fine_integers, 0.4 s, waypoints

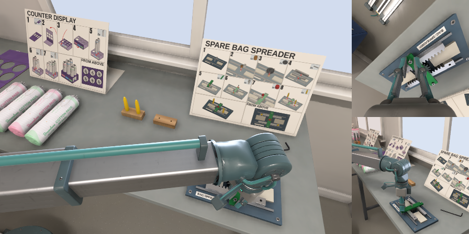R 413 -835 59, 0 0 -100, 62 79 0, 17. Base. Camera 178 -721 617, 64 18 -75, 29 -96 2
41334,-83510,5937,10277,29653,-12,1696,0,0,0

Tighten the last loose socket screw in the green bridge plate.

41384,-83473,5902,-6062,30791,22,1699,2,-38,-2
